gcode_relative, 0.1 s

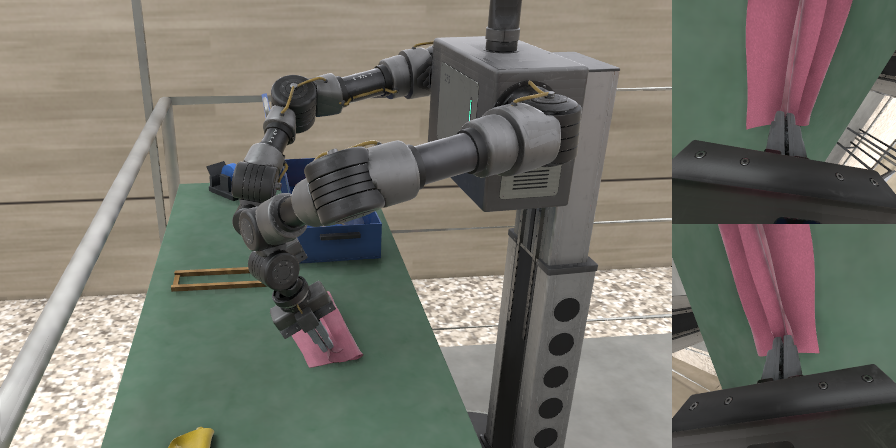R 461 -6 35, -44 9 -89, 89 10 -44, 2. L 438 189 34, -45 -7 -89, -89 -7 46, 2. Base. Camera 615 1271 786, -16 -90 -41, -98 18 0

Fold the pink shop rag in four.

T1 G91 G1 X2.2 Y0.6 Z-2.1 A0.0 B0.0 C0.0 S5.3
T2 G91 G1 X0.2 Y-0.4 Z-1.8 A-0.1 B0.4 C0.0 S2.1
